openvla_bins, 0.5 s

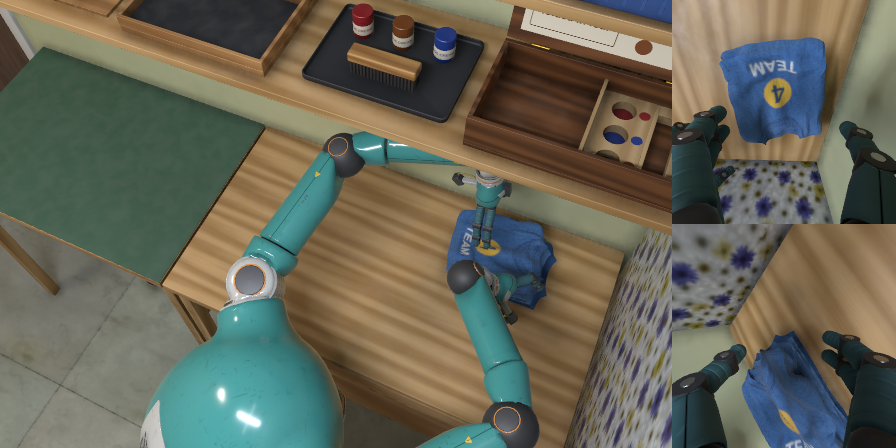R 402 168 1495, 65 27 71, -66 67 35, 84, tips 0 -51 145, 12 50 147, -12 51 147. L 351 -16 1533, 21 55 81, 44 -79 43, 125, tips 0 72 145, 12 -71 147, -12 -70 147. Base. Camera 1506, -7 -51 -86

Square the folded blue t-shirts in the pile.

128 128 128 128 128 128 172 128 128 128 128 128 128 128 128 128 121 129 128 132 129 136 250 128 127 128 128 128 128 128 128 128 128 128 128
